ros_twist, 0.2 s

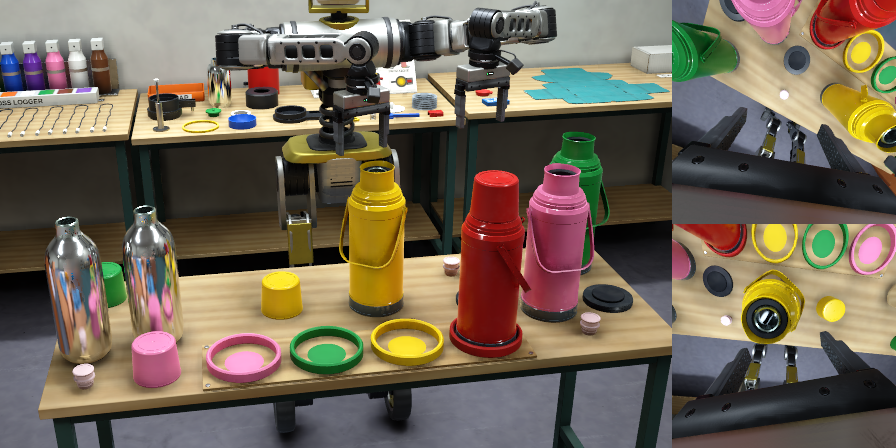R 479 -21 379, 0 0 -100, 34 -94 0, 95. L 440 252 410, 1 -1 -100, 32 -95 1, 97. Base. Camera 2176 -327 973, -90 13 -41, 15 99 -1

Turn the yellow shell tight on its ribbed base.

right_twist: {linear: {x: 0.067, y: 0.100, z: -0.017}, angular: {x: -0.02, y: 0.00, z: 0.97}}
right_gripper: {position: 0.095}
left_twist: {linear: {x: -0.033, y: 0.134, z: 0.003}, angular: {x: 0.00, y: 0.00, z: 0.00}}
left_gripper: {position: 0.097}
cmd_vel: {linear: {x: 0.000, y: 0.000}, angular: {z: 0.00}}
